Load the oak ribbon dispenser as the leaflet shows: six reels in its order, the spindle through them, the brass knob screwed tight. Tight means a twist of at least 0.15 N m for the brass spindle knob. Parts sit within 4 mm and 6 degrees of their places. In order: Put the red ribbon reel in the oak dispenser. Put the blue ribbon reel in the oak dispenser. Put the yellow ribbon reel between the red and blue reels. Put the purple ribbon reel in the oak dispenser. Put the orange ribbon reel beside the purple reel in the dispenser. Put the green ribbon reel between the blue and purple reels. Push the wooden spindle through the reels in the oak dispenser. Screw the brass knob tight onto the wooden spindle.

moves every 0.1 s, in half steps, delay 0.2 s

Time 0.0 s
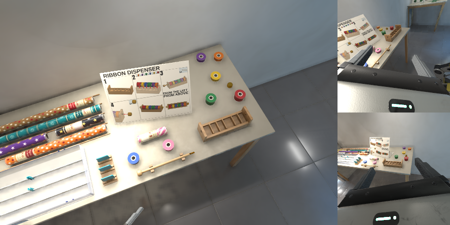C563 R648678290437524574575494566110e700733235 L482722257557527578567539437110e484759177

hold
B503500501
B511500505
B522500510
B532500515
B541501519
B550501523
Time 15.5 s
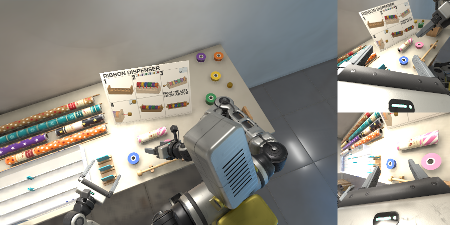C563 R472752331432566531569543558078e549730371 L430733305532527591582539459110e456769230

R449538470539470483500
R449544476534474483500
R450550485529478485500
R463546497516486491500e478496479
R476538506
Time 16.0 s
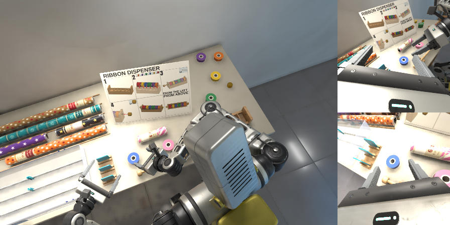C563 R458763324434565538553505585078e536725361 L430733305532527591583539459110e456769230

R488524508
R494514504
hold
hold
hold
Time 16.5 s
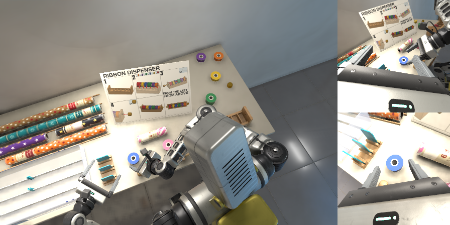C563 R453770325434565538549500587078e535726359 L430733305532527591582539459110e456769230

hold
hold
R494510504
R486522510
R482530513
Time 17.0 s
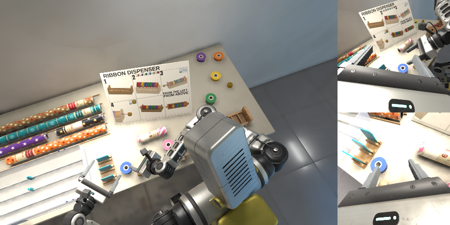C563 R453770325434565538549500587078e535726359 L430733305532527591583539459110e456769230

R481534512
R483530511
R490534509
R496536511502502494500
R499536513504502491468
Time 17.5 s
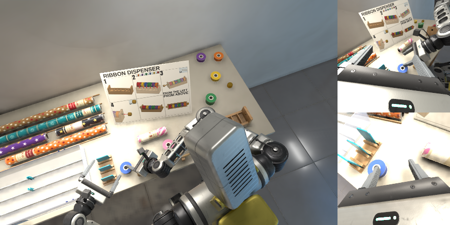C563 R447775327431563536549503587079e535729358 L431732305532527591582539459110e456769230

hold
R504536517506504489500
hold
L497504503498500499460
L502512505494502500460
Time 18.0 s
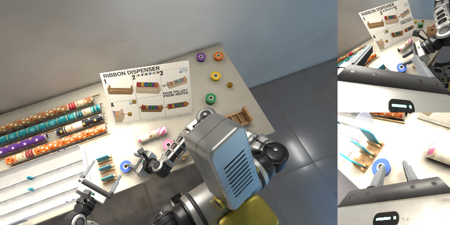C563 R446775326429561535548505588048e535730358 L431733305532527591582539459110e456769229

R505536521 L510522508485506501460
L520542510472514500480
R505534521 L528560511462522498500
R506520524505506487500 L533570508456530498500
R509502531505508487500 L536574505458536497500e455448478
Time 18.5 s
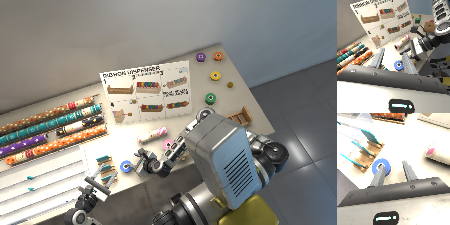C563 R447775326429561535547505588048e535730358 L435739306539540583579532447050e452766227

R519476552503514493500 L544574504462538498500e456450486
R531446570499520497500 L554570504465540502500e457452501
R543428578497522501500 L564560507473540503500e461460513
R545428584497522503500 L565552510481538504500
R545430585494522504500 L552540509490530503500
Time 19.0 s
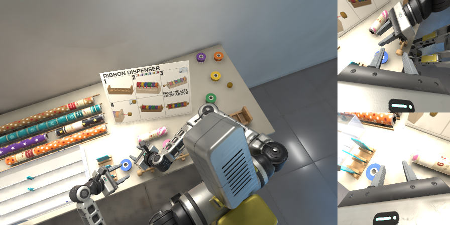C563 R452767338436564542557504582047e541724366 L448759308562564544554506416050e441753225

R544428587494524504500 L534528506495520502500
R545428585496524505500e552464537 L516520502
R545430585496524505500e552462533 L506512500500502500500
R545430585495524507500e551464528 L502506501
R546430586495522507500
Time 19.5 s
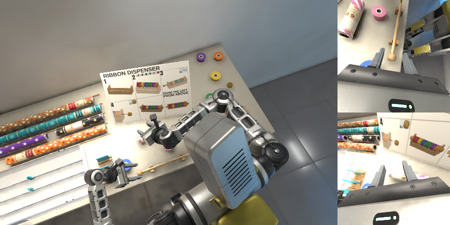C563 R464747362443564552573510567047e555714377 L458768310568568526536500407050e440754230

R546430586496522505500
R545430584498522506500
R547430584500522504500
R552432584502518501500
R559436582509512493500
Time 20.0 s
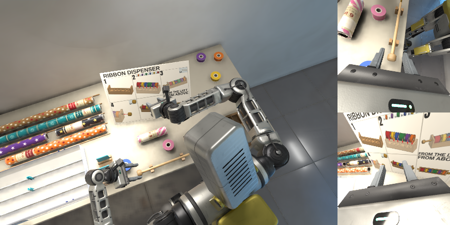C563 R476728386452563561585517550047e569706383 L458768310568568526536500407050e440754230

R564440578516506485500
R568452564525496473500
R569464550529488464500
R564478535531484458500
R556488521530480456500
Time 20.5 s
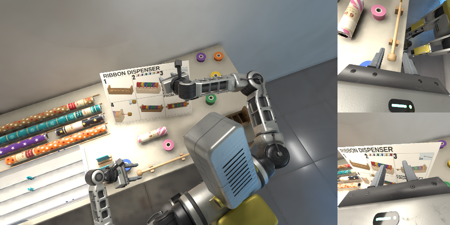C563 R494712406463559572588497547047e583698384 L458768310568568526536500407050e440754230

R547496511528480455500
R544502504528480455500e534478494
R541506499527480452500
R538508495523480451500
R535512492520480452500
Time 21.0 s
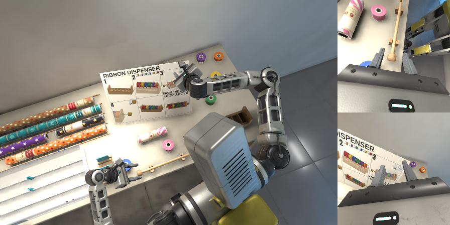C563 R508710411472550582566449554047e593692383 L458768310568568526536500407050e440755230

R535512492522480453500
R534514489521482450500
R533516487519484450500 L500500500
R531516486519484450500
R533516487517486449500
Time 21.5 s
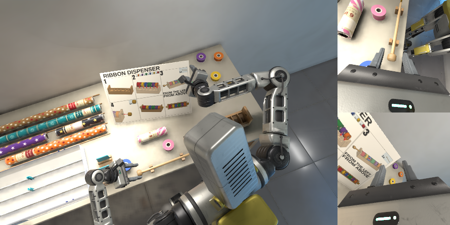C563 R517713409478544587529418549047e598690382 L458768310568568526536500407050e440755230

R534516485516488446500
R534518483514488446500e501476492
R534518483512490445500e496464488
R535518481510492446500e489454483
R536520479508496445500e481448482
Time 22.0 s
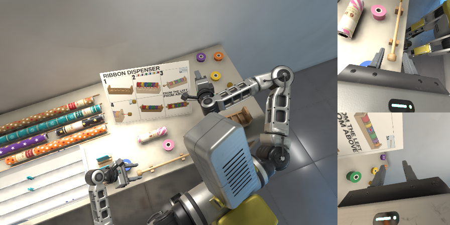C563 R527718404487537592472410533047e600684380 L458768310568568526536500407050e440755230

R538520478504498444500e474458484
R539522476499502442500e468460483
R540524473493506444500e459456478
R540524468488510446500e452452473
R541524464481516450500e449454470
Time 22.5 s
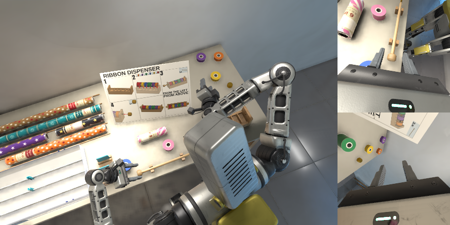C563 R538724398505536593428436528047e592671375 L458768310568568526536500407050e440755230

R541526460472526461500e449456466
R539528455467536475500e457470473
R534528451464544486500e474490490
R530528449463546497500e486494492
R528532449464546504500e498498499
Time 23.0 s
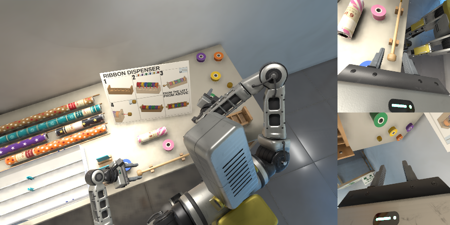C563 R549731387540548578421474556047e581662368 L458768310568568526536500407050e440755230

R527534446465546508500e513512511
R525544445465546514500e526526523
R522554448470542516500e528532528
R515572465481530512500e512546535
R506586483489514507500e494554534
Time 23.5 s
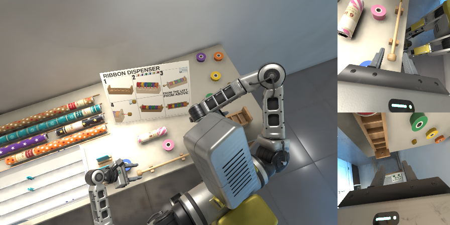C563 R556741373560572535454495589047e584666371 L458768310568568526536500407050e440755230

R503574493
R501552496
R500530500
R499514502
R500504500500502500500
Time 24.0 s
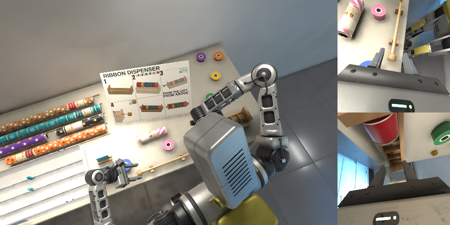C563 R558759369560576524463500593047e581677377 L458768310568568526536500407050e440755230

R500502500
hold
hold
R486496492504498501531 L500486500
R470492484511498504500 L500472496e485476494
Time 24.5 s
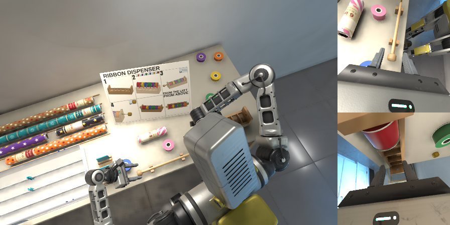C563 R558760369561576523464500593047e581677377 L458768310568568526536500407050e440755230

R452482475524496509500 L495466474506506496500e484462468
R436472467539492515500 L490470447509510493500
R426468463545490523500 L486494424508508495500
R424470463542490529500 L481520414506504500500
R421476466538490536500 L480528413499498504500e539480421
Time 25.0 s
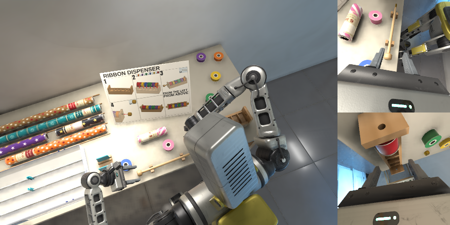C563 R546755363552574543461476589078e564671369 L456762302571565526532503405050e439748220

R413486469531488542500 L479524419490492505500e532466427
R407496473525488548500 L483518438490492505500e526474450
R404500476518486549500 L488512457493496502500e518484468
R402506476511486551500 L492508476496498500500e509486482
R400510475503486553500 L496506488e502486490
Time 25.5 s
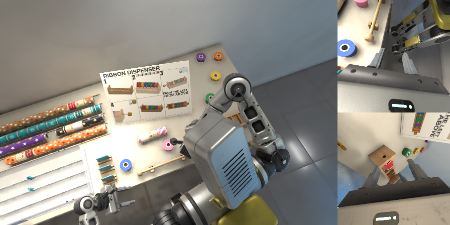C563 R522751354517570569471437572078e549666356 L452767282568568527536501407050e448743204

R400514475495484552500
R401516473489484551500
R402518471483484551500
R403518469479484550500e489528513
R404518466474486546500e489534517
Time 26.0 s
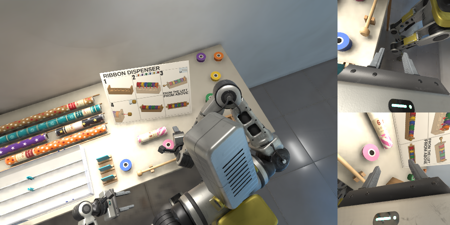C563 R495754346473570567495430571078e543670354 L451768279568568527536500407050e449741202

R406520460469486542500e491544524
R408522456464486538500e491554529
R413524454461486536500e492562531
R413524452457486533500e494570532
R416526451456484526500e494576528
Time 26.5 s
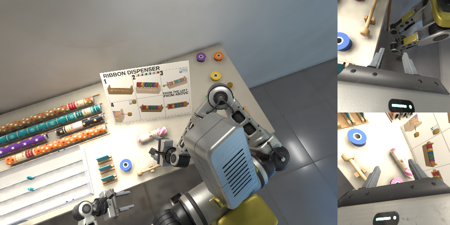C563 R469760335438567541509454589078e539683359 L451768279568568526536500407050e448741202

R423526454456484520500e496572522
R432526459458486516500e496570516
R449524472469490509500
R465522485481494504500
R481516493
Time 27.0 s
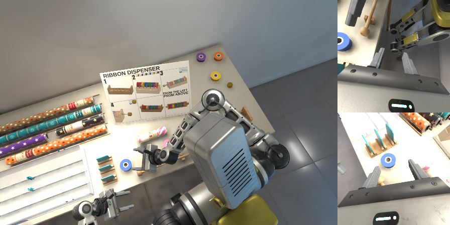C563 R448767321422562505502494600078e537701363 L451768279568568526536500407050e449741202

R492510499497500501500
R497506501
hold
hold
hold
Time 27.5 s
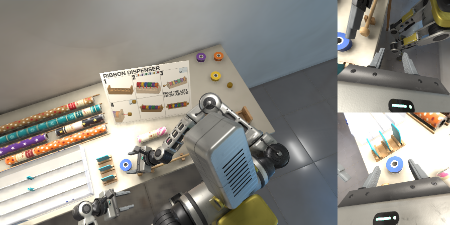C563 R444770320421562500500500600078e536705363 L451768279568568526536500407050e449741202

R495512502500498500500
R487524501
R481532499
R480534501
R483530500
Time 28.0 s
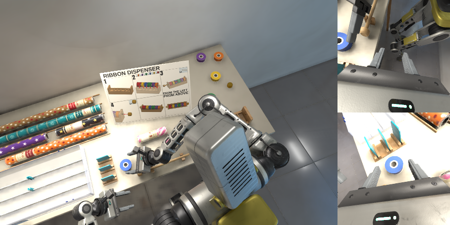C563 R442774320421562500500500600078e535709362 L451768279568568526536500407050e449741202

R487524499
R492514499e499524497
R496506500500500500469e502522501
R497502501
hold
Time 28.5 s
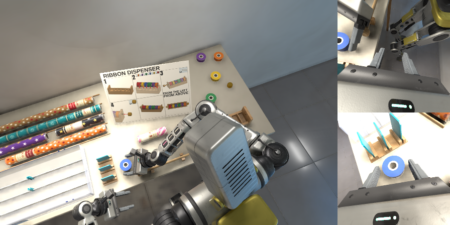C563 R438780320421562500499500600066e533716360 L451768279568568526536500407050e448741202

hold
hold
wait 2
L501498509504502500500
R499498502 L504496523511506498500
R500484504 L507496548520512497500
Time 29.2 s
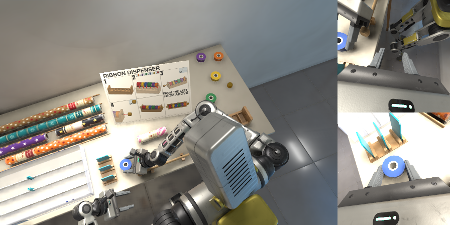C563 R438780320421562500499500600057e533716360 L451768280568568527536501407050e448741203

R502470511500498500500 L509498567526516499500
R505466536498496499500 L505494570516512504500
R509470561496494499500e533454532 L500492566503506510500
R511470573492494499500e535448531 L503492565494498511500
R508462580484502498500 L516496564484488502500
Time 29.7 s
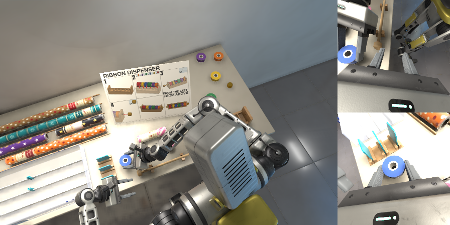C563 R439773328422562497497501600057e537708365 L452767296570566528525514404050e437736213

R504454585474512496500 L527502559481482495500
R498450572464526495500 L525506546483484494500
R494450555457534494500e510448495 L516508530489490496500
R492454544456538496500e514474503 L506508513
R491456541456540496500e518500513 L501508503
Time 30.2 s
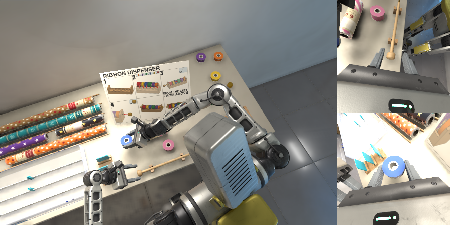C563 R440761347423563492513529595057e544693368 L457767310568568526535500407050e432739225

R492458538455540496500e517504513
R492458538455540496500
R491458535456540498500
R492460533456540498500
R492460531458540499500
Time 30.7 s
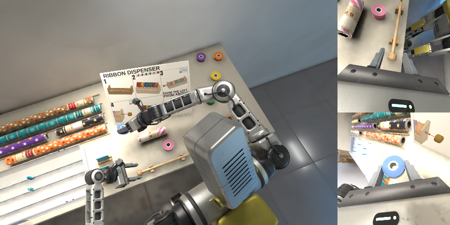C563 R437748358422563494546563563057e548693371 L457769310568568526536500407050e432740225

R490460531458540499500
R490460531456540498500
R490460531456538498500
R491460529458538499500
R491460529458540499500
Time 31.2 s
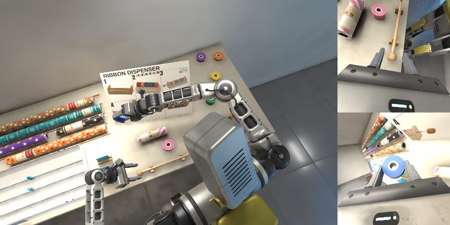C563 R434737367422563498562577511057e548691371 L457768310568568526536500407050e432740225

R494460528457540501500
R496462528457540501500
R498462529457540501500
R500462528457540501500
R507464526457540501500
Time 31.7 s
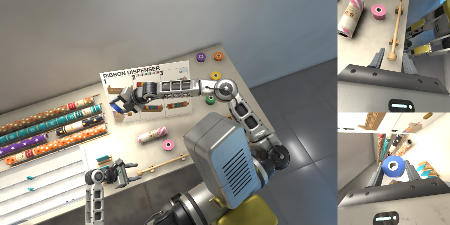C563 R433728374422563501558572461057e548689369 L457768310568568526536500407050e432740225

R512466526455538500500
R518468526455538500500e510476497
R522468526455538500500
R532468523455538500500
R545474522455538500500
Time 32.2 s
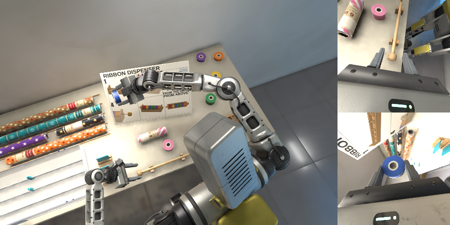C563 R436717381423564503531541414057e550682368 L457768310568568526536500407050e432740225

R569482516458534499500
R591490509461528496500
R607502500468518494500
R616516493477508493500
R619524485488500493500
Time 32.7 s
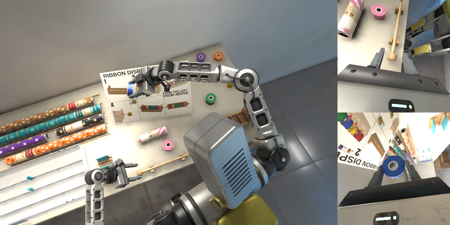C563 R457713385426567500504505400057e569674373 L457768310568568526536500407050e432740225

R619528481495492492500
R617532478498488493500
R617536478500486494500
R617538478503484493500
R617538480503484493500
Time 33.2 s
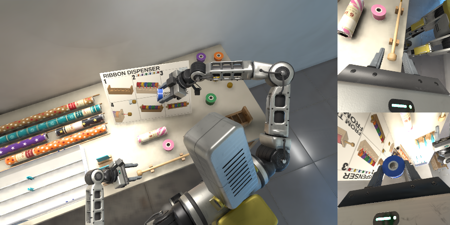C563 R490721381430571492509498400057e600675376 L457768310568568526536500407050e432740225

R616538478502484494500
R617538478502484494500
R617540480503484493500
R615542479503484493500
R615544479505486493500
